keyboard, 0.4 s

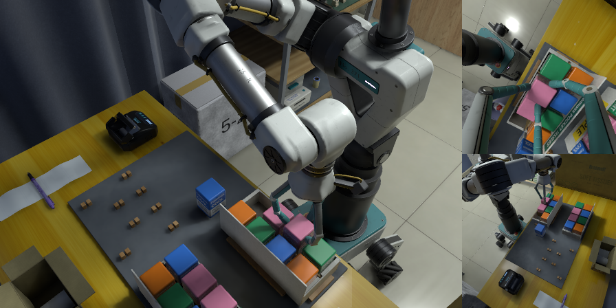R 145 716 431, 2 100 2, -74 3 -67, 46, tips 0 -25 198, 29 14 199, -28 13 199. Base. Camera 822, 0 75 66, 100 1 0

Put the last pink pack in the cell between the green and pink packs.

> f3 x15
